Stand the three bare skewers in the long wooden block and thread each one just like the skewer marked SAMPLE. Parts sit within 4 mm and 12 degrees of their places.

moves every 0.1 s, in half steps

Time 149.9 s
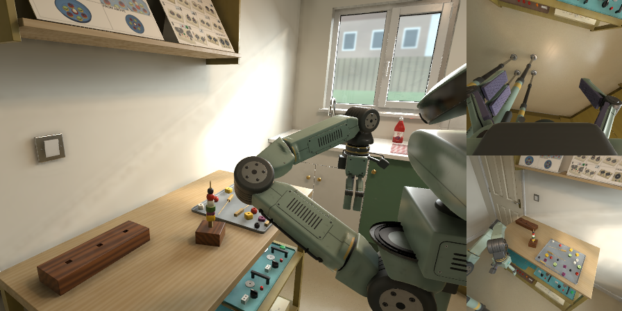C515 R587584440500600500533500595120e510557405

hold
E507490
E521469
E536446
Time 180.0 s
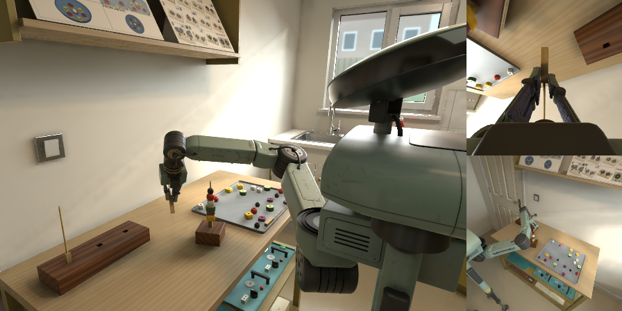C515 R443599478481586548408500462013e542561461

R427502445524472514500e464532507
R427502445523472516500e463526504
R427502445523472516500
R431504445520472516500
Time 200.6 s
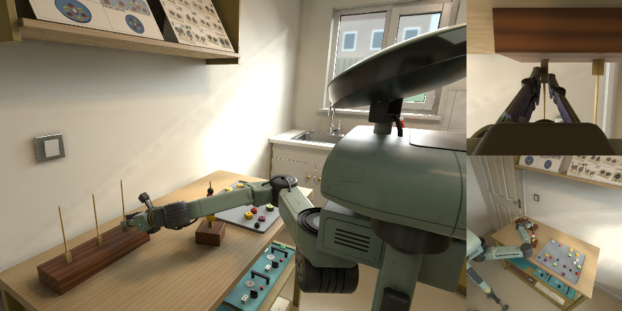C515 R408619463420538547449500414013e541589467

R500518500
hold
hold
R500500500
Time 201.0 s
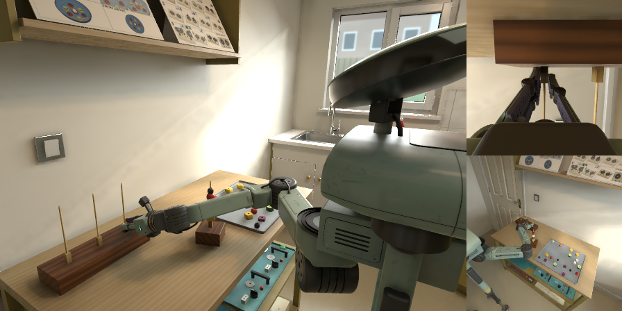C515 R408621463420538547449500414013e541590467

R500500500500500500517
hold
hold
hold
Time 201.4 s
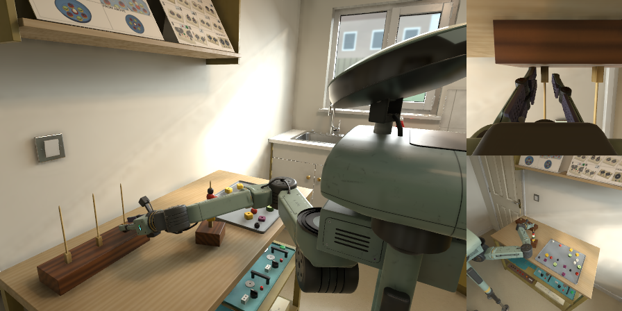C515 R408621463420538547449500414030e541590467

hold
hold
hold
hold
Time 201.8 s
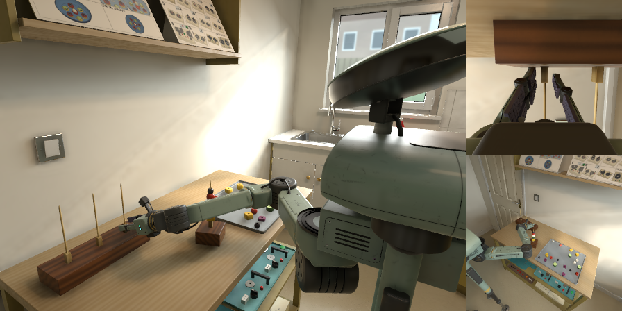C515 R408621463420538547449500414030e541590467

R512480494500494497500
R528456487498488493500
R544432483495484491500e559422493
R552420482493478487500e575398483
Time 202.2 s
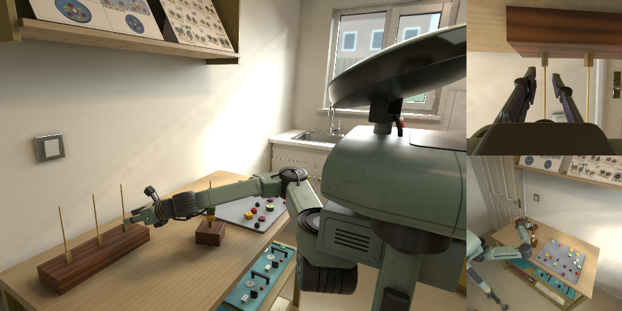C515 R413613461419542540456500410030e548581467

R557432499494472482500e584394472
R558446517493468479508e584412467
R552458531493466479500e571460477
R550460534493466479500e554496489
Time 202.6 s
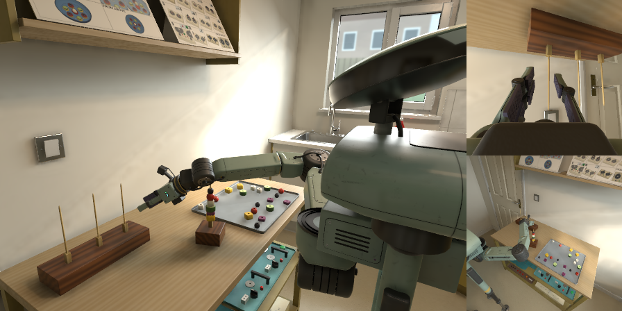C515 R426600464419556518479501402038e565565461

R551460535495466481500e537518499
R552460534498466480500e522530505
R551462532499464479500
R549466531499466479500
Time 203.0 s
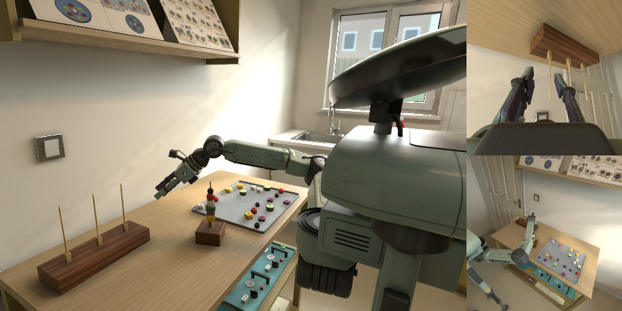C515 R436592471425567500501501400038e570570462

R549466531500466477500
R551464532503466477500
R549464531505466478500
R549464531505466478500
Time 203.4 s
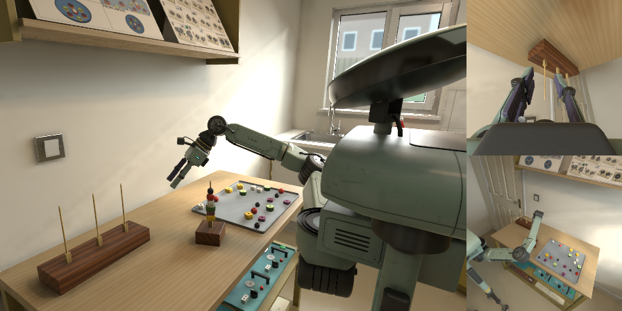C515 R448583478441579483528500404038e566569462

R551464532506466479500
R551468532509466479500
R549472531509466479500
R546480529510466480500
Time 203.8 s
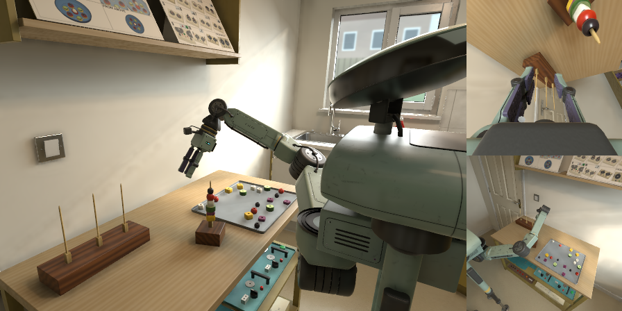C515 R459576484457587475551500414038e558564462

R548488530513466480500
R546496529513466480500e470470489
R546504529515466481500e477474490
R545514528515468484500e487484494
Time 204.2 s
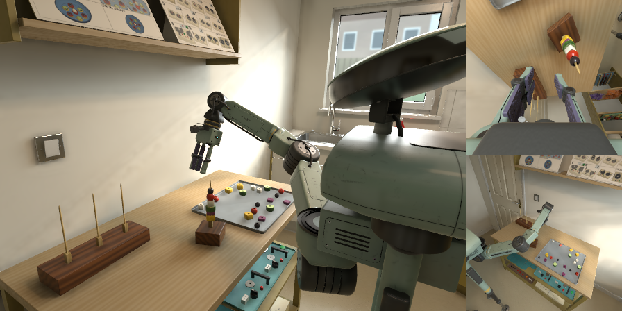C515 R469576490475594476571501429038e552558460

R545524528515468484500
R543528526517466485500
R543534523518466486500
R541542522518468486500
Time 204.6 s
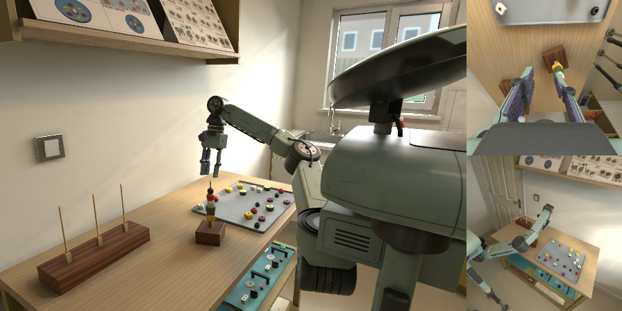C515 R477581495488598482584500446038e553558460

R543546523520468488500
R541544522519468492500
R544544522521466493500
R544544522521468493500
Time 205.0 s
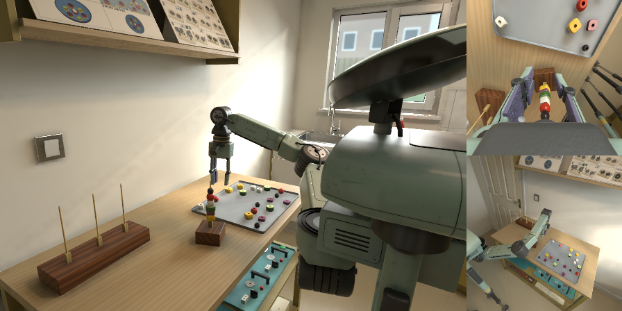C515 R487592500499600498596501472038e561561460

R543544523521468493500
R541542522519468495500
R544544522520466498500
R544544519521468499500
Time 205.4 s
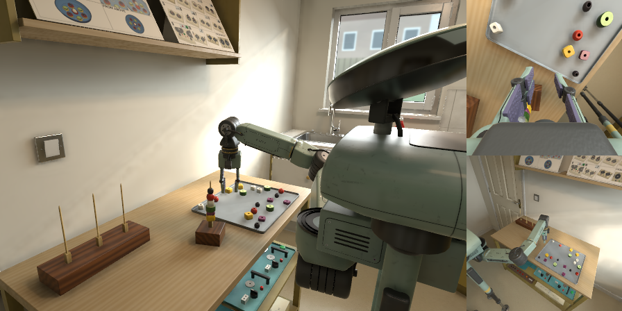C515 R496602505500599513600500496038e572564459

R545544520523468500500
R545544520522468502500
R545544520520466503500
R545544520520466503500
